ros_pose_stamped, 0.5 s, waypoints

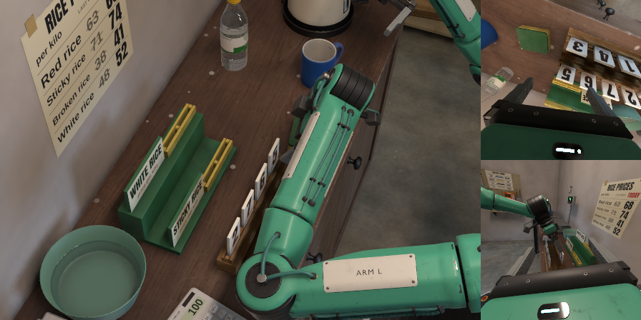R 444 -255 309, 32 95 -7, 92 -29 28, 110. L 511 -26 168, 43 -14 -89, -3 99 -16, 110. Camera 306 908 1316, 20 -58 -79, -95 -33 0
right_pose: {position: {x: 0.4441, y: -0.2553, z: 0.3094}, orientation: {x: -0.528, y: -0.506, z: -0.604, w: 0.317}}
right_gripper: {position: 0.1100}
left_pose: {position: {x: 0.5112, y: -0.0264, z: 0.1678}, orientation: {x: -0.032, y: 0.972, z: -0.078, w: 0.221}}
left_gripper: {position: 0.1100}

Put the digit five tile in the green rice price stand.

right_pose: {position: {x: 0.4440, y: -0.2554, z: 0.3091}, orientation: {x: -0.528, y: -0.506, z: -0.604, w: 0.316}}
left_pose: {position: {x: 0.5186, y: -0.0235, z: 0.1603}, orientation: {x: 0.032, y: 0.958, z: -0.012, w: 0.283}}
